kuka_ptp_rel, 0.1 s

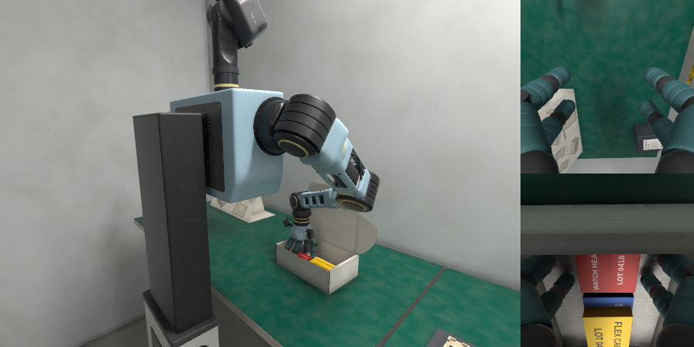R joints 54 3 -97 72 57 -73 76, 384 52 840, 0 0 -100, 100 0 0, 70, tips 19 -43 131, 19 43 131, -19 43 131, -19 -43 131. L joints 125 85 -111 136 102 -97 52, 329 291 1172, 0 0 -100, -100 0 0, 68, tips 19 42 131, 19 -42 131, -19 -42 131, -19 42 131. Torso joints 842. Base. Camera -303 -573 1337, 61 77 -19, 78 -62 -2

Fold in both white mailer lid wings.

R: PTP_REL {A1 2.00, A2 1.15, A3 1.07, A4 3.60, A5 1.37, A6 -2.49, A7 1.21}
R: GRIP(70.5)
L: PTP_REL {A1 -0.30, A2 -4.30, A3 0.77, A4 -1.67, A5 0.79, A6 -0.05, A7 -6.73}
L: GRIP(52.3)
L: SET_thumb({thumb_x 0.0, thumb_y -1.6, thumb_z 0.0})
L: SET_index({index_x 0.0, index_y 1.2, index_z 0.0})
